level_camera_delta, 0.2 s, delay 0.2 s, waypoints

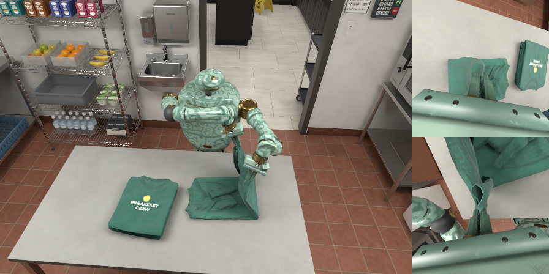R 164 1029 1109, 38 92 -5, -91 38 14, 4. L 190 1056 876, -36 88 -31, -92 -29 27, 6. Base. Camera 1297, 0 66 75, 100 0 0

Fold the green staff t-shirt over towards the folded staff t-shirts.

R480517497500500500498 L479517498499497493499 B500500500
